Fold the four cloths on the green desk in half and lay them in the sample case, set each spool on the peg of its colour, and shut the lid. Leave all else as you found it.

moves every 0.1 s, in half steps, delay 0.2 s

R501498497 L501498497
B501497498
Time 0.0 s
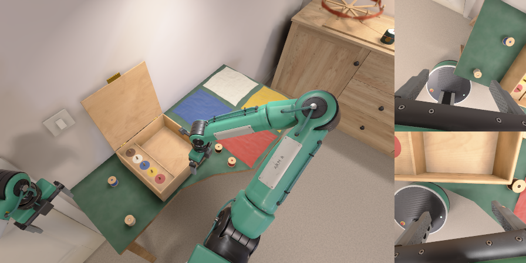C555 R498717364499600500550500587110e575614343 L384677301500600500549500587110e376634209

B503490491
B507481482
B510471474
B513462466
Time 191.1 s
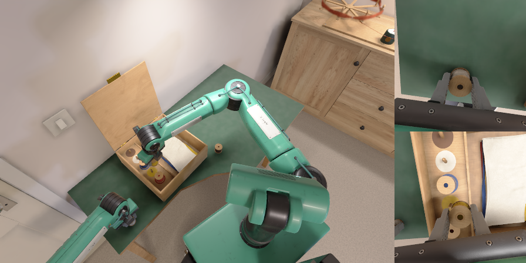C555 R443719366487599511564499577036e532660404 L422751312500600501567499574036e380682230

R497498492501504502500
hold
R502498499
hold
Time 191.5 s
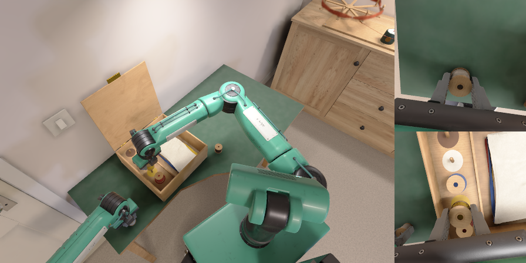C555 R441720363487598512567500574036e530660403 L422751312500600500567499574036e380682230

hold
R504500499
R503502498
R503506498
R502510496
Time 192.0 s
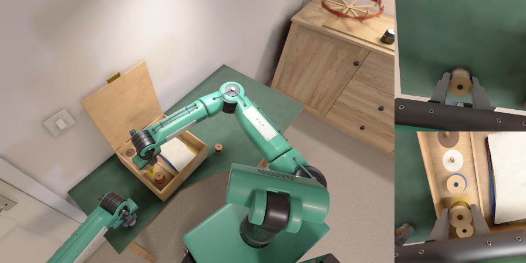C555 R441720363487598512567500574036e529661403 L422751312500600500567499574036e380682230

R501510497
R502512499
R504512499
R504512499
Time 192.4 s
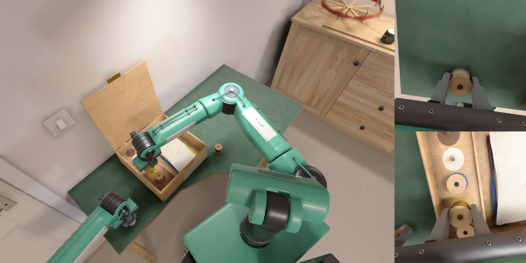C555 R441723363487598512567500574036e529662403 L422751312500600500567499574036e380682230

R502512499
R502512499
R502512499
R504512499
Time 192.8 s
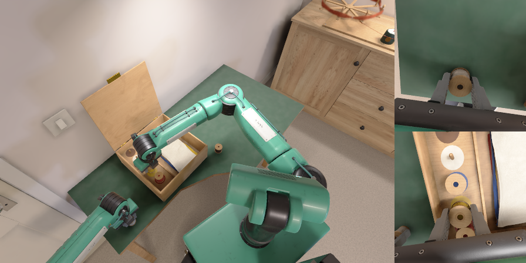C555 R441726363487598512567500574036e529664403 L422751312500600500567499574036e380682230

R504512499
R503512501
R502510499
R502510499
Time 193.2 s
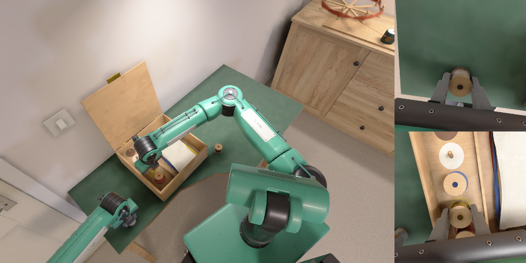C555 R441729363487598512567500574036e529666403 L422751312500600500567499574036e380682230

R502510499
R502510499
R503506498
R504502499
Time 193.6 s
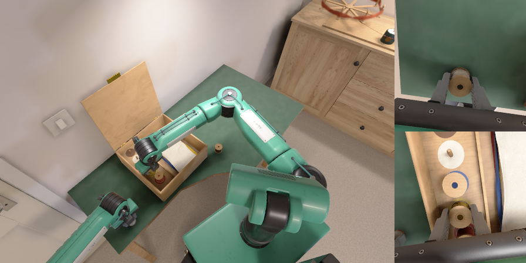C555 R441732363487598512567500574036e528667403 L422751312500600500567499574036e380682230

hold
hold
R503500501499500498511
R503498501
hold
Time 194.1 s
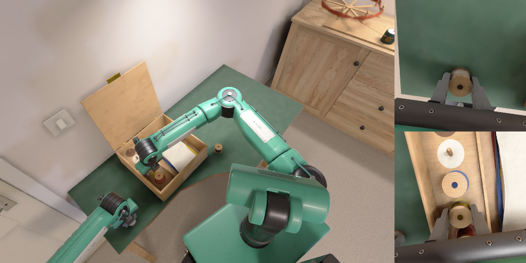C555 R441732363488599512567500574047e528668403 L422751312500600500567499574036e380682230

R502494499
hold
hold
R503490501e499490498
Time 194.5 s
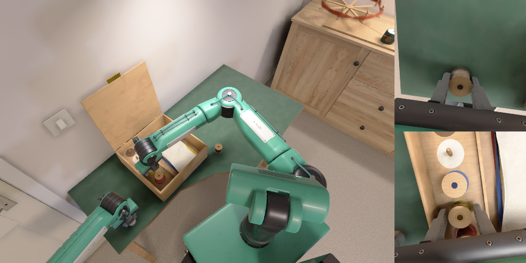C555 R441732363488599512567500574047e528668403 L422751312500600500567499574036e380682230

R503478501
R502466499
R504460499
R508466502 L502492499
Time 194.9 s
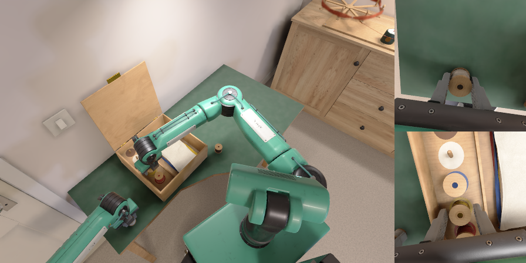C555 R441728363487599511567500574047e528665403 L422751312500600500567499574036e380682230

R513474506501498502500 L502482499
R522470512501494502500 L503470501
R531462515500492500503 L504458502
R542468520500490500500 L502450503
